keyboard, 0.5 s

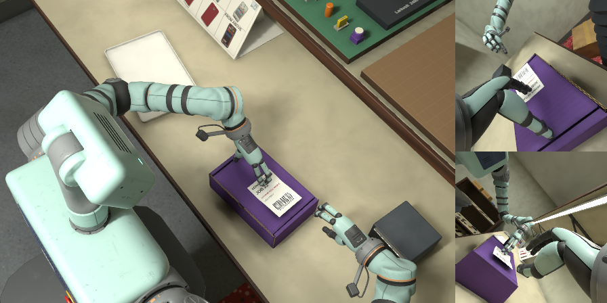R 211 1161 530, -43 70 57, -43 -72 55, 31, tips 13 17 105, 18 61 106, 4 60 105. L 54 1232 702, 2 100 -1, -71 1 71, 81, tips 13 7 104, 17 -85 105, 3 -89 105. Base. Camera 1312, 0 85 52, 100 0 0

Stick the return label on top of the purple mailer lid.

R> d19 r11 s21 x1 L> x15 middle 0 3 0
